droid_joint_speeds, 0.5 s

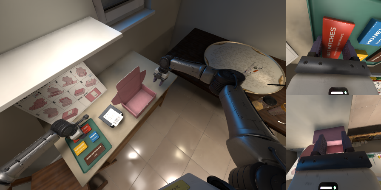R joints 73 44 -88 72 99 -77 -93, 586 -298 891, -14 27 -95, -88 -47 -1, 44. L joints 57 57 -86 101 67 -70 -20, 456 332 797, -1 1 -100, -92 -39 0, 57. Torso joints 359. Base. Head -22 61. Camera 220 -24 1490, 44 -18 -88, -37 -93 0

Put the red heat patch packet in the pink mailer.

[0.00, 0.00, 0.00, 0.00, 0.00, 0.00, 0.00, 0.53, 0.23, -0.03, 0.07, 0.41, 0.10, -0.36, 0.35, 0.43, -0.001, 0.000, 0.000, 0.000, 0.00, 0.00]
